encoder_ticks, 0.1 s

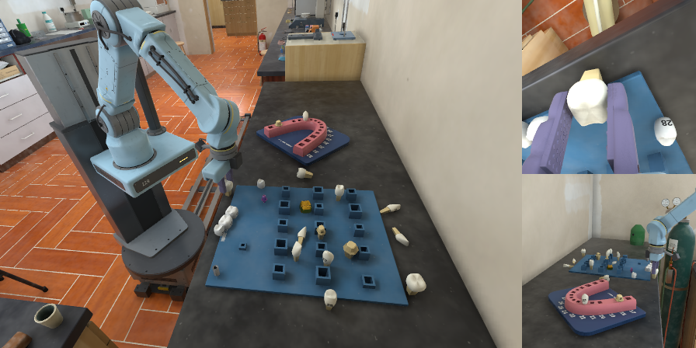R joints 2 34 5 98 -19 56 -24, 585 10 42, 0 0 -100, -23 97 0, 28. Torso joints 451. Camera 1017 -368 491, -51 61 -61, 79 61 -6
2074,2436,2104,3165,1836,2685,1777,28,451

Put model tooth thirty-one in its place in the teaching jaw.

2071,2428,2106,3157,1831,2704,1769,1,451
